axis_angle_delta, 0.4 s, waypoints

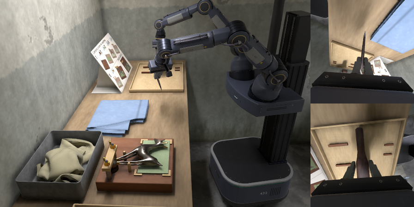R 545 -404 101, 3 10 -99, -98 21 -1, 41. L 636 96 180, 11 -56 -82, 98 19 1, 10. Base. Camera 787 1365 731, -9 -87 -49, -99 13 -5

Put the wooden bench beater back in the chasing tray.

right position: -0.2 0.0 -5.3; rotation: 0.30 0.95 0.03 0.2; gripper: 3.1
left position: 0.0 0.0 0.0; gripper: 0.0
base: 0.0 0.0 0.0
